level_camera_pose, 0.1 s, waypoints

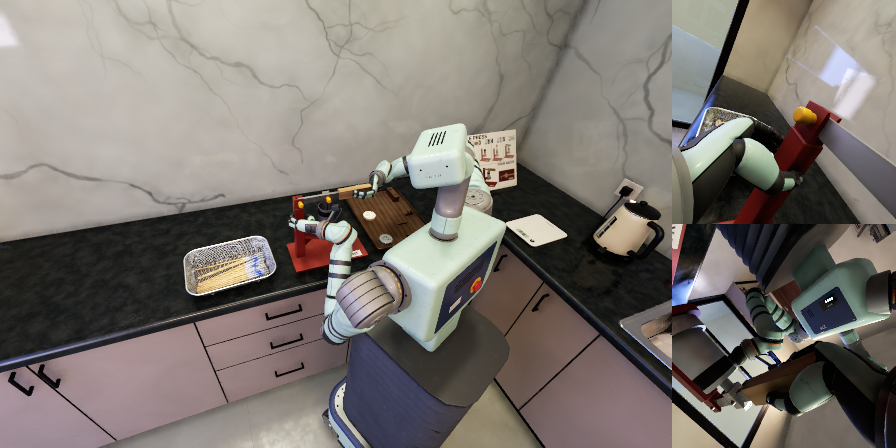R 96 642 957, -94 -9 -34, 34 0 -94, 17, tips 13 25 104, 19 54 105, 3 55 105. L -96 705 880, -33 26 91, 94 0 34, 29, tips 12 -20 104, 18 -62 106, 3 -62 105. Base. Camera 918, 3 64 77, 100 -5 0
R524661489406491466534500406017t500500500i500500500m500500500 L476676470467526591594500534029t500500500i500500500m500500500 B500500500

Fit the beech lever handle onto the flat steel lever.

R521660488406492466534500406003t502524491i498484494m501491496 L476676470467526591594500534015t501476492i499520494m500512496
